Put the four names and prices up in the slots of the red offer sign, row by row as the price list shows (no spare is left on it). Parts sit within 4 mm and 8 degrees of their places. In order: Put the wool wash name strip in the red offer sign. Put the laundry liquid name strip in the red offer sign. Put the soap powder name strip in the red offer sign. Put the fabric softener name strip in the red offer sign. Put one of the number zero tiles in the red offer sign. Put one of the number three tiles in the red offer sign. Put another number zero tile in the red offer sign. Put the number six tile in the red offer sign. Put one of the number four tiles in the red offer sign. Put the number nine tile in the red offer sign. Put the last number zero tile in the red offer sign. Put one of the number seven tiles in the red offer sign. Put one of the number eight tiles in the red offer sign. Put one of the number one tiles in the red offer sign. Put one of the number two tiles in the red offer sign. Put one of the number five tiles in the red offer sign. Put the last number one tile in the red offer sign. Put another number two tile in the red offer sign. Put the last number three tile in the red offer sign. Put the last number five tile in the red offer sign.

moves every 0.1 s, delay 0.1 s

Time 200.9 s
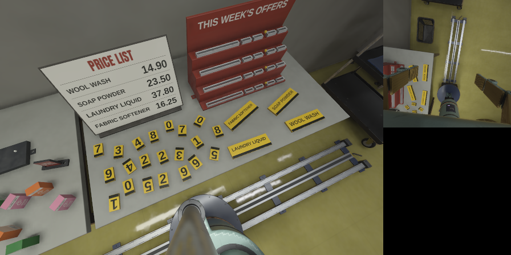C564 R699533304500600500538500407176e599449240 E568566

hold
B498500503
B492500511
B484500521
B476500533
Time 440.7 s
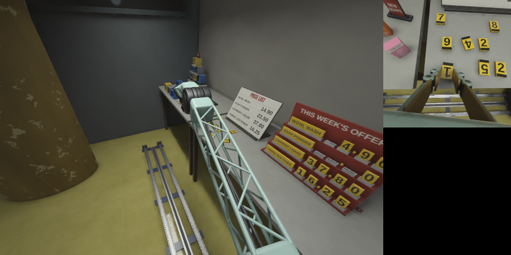C530 R513658536541590512528500404037e505558414 E477532

hold
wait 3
R500498500
R500494499
R501488495498498499500
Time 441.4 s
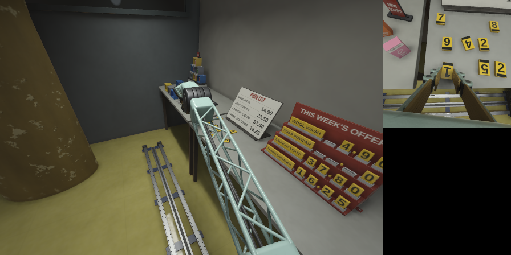C530 R513658536542590512528500404038e505558413 E477532

R504483490496496498500
R508478480492492497500
R512474469488488496500
R518473458484484495500
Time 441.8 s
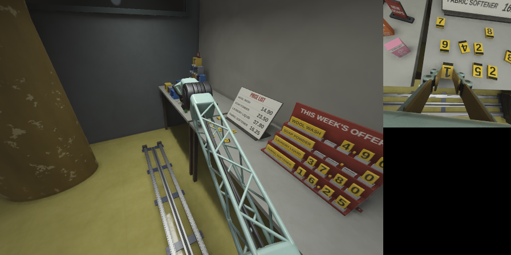C530 R515652532543590511534495406038e506550411 E477532

R523474451480482493500
R528475447477480492500
R531476446476480491500
R534477446476480491500
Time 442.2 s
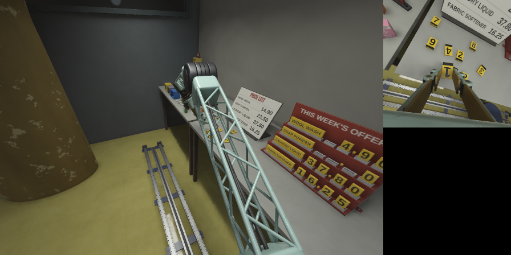C530 R524641513549587503556470423038e508528403 E477532

R535477448477480491500
R538478450477480491500
R540478450477480491500
R542480452477480491500
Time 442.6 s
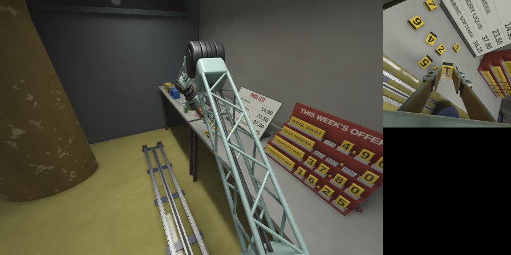C530 R538632491560580495570444456038e511511394 E477532

R544480453477480491500
R547481455478481491500
R549481456478481491500
R549481457479481492500
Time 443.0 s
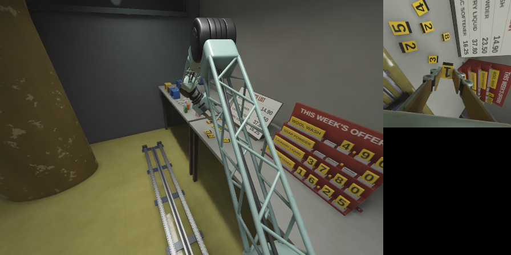C530 R556624472571570493570429498038e516496384 E477532

R550482458479481492500
R553482459480482492500
R554484462480482492500
R555484463480482492500
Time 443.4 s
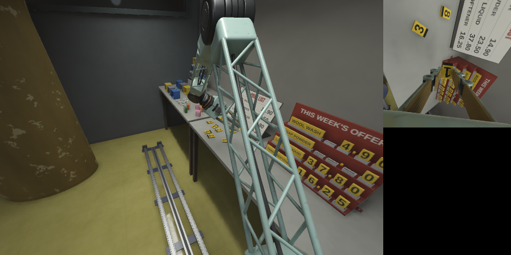C530 R577617454580560497557427537038e523484374 E477532

R556484464481482492500
R558485465481482492500
R559485466482483493500
R560486468482483493500
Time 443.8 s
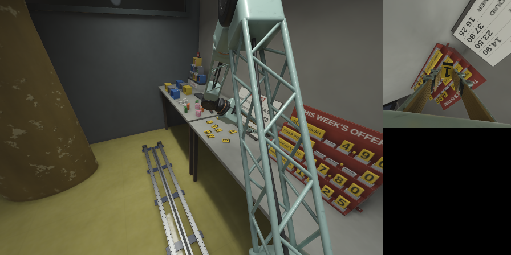C530 R599611439585552505535436569038e534473363 E477532

R560486468483483493500
R561486470483483493500
R562486471483483493500
R562487473484484493500
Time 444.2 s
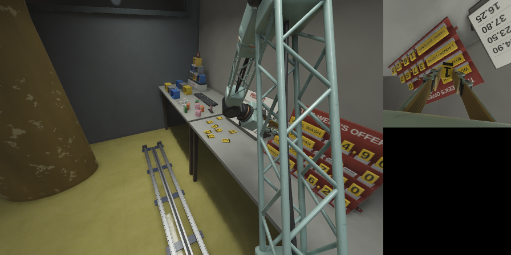C530 R624605426587546515509454588038e547465352 E477532

R561488474485484493500
R559489476485485494500
R558490477486486494500
R556490479487487495500
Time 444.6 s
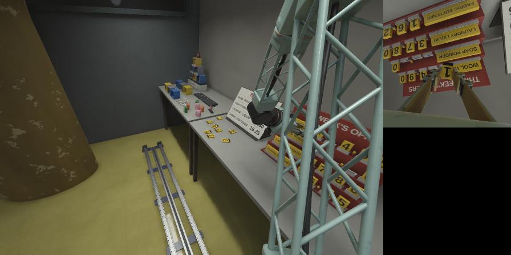C530 R649600415586543525484476596038e562459340 E477532

R556491480488487495500
R548495483489489495500
R538501487492491496500
R525504492495494497500
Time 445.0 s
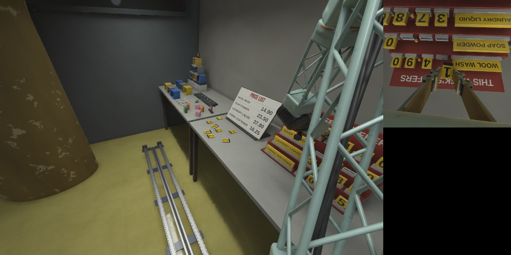C530 R670597407584543534465494594038e576456329 E477532

R514507496497497498500
R505506499
R502505500
R501503500
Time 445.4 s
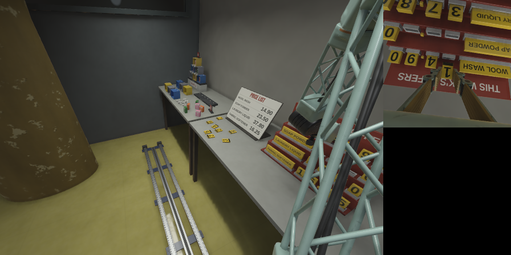C530 R677599404583543537460500591038e582457329 E477532

hold
hold
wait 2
R500501500
R500502500
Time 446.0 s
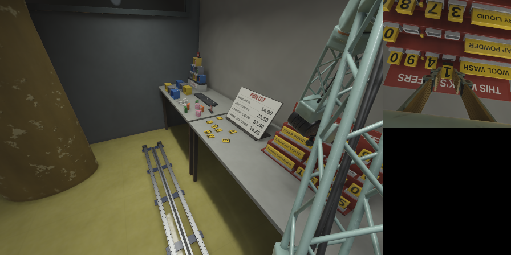C530 R678600404583543536460500592038e582457330 E477532

R500505500
R500507500500500501500
R500509500
R500509500
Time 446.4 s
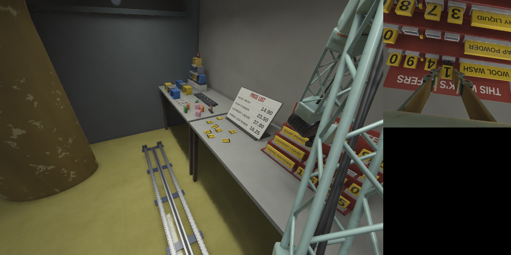C530 R678602404583543536460500592038e583458331 E477532

R500510500
R500509500
R500507500
R500504500
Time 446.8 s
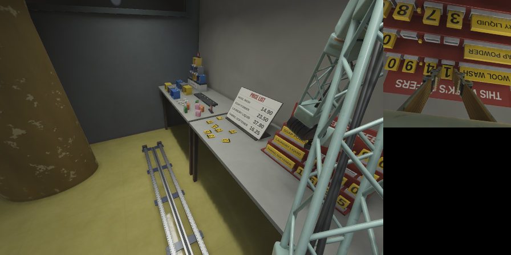C530 R678605404583543536460500592038e585460334 E477532

R500502499
R500501499
hold
hold
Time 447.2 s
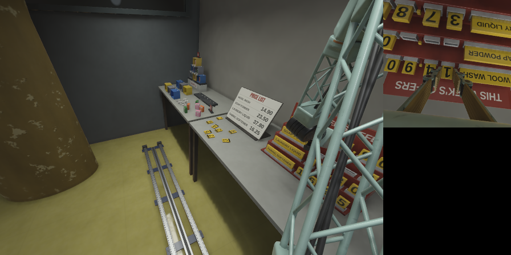C530 R678607404583543536460500592038e585461335 E477532

R500501500500500500510
hold
hold
hold
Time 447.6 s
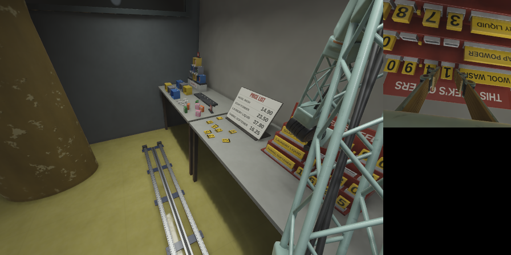C530 R678607404583543536460500592048e585461335 E477532

R499499500
R497497499
R493495498
R489492497500500501500
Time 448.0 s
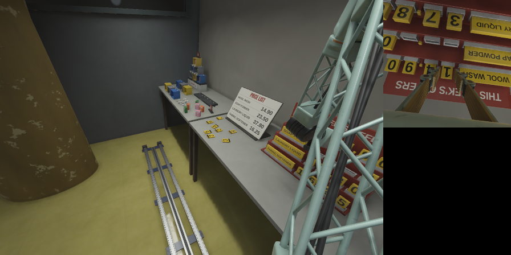C530 R677606404583543536460500592048e585461334 E477532

R482492500499500502500
R474493504498501505500
R466498511497501508500
R460502519496501512500
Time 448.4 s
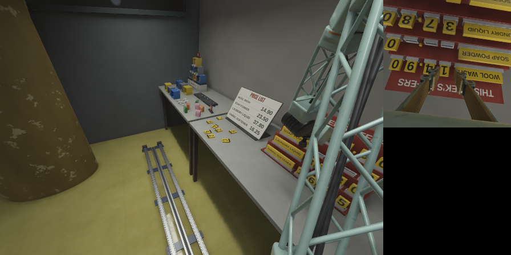C530 R668604404581548535461499592048e579457331 E477532

R457507525495501514500
R458510528495501515500
R460511528495500516500
R463511528495500516500
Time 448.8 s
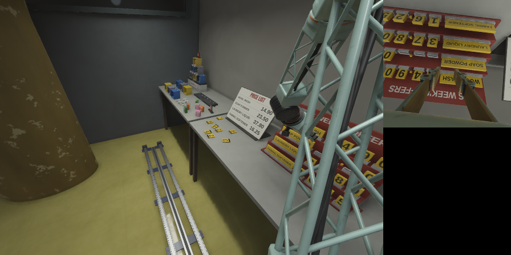C530 R651606414572563530463499593048e569454329 E477532

R465511527495500515500
R465511526496500514500
R467511525497500514500
R468510524497500513500
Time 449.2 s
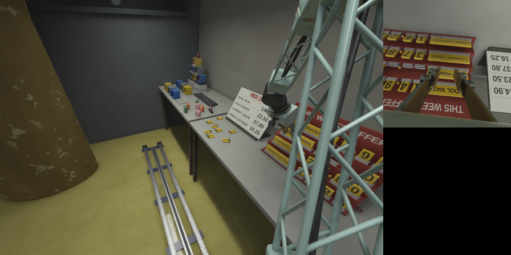C530 R636611425558578524465498594048e565455332 E477532

R468511524496499513500
R467512525496500514500
R466512526496500515500
R464513527496500515500
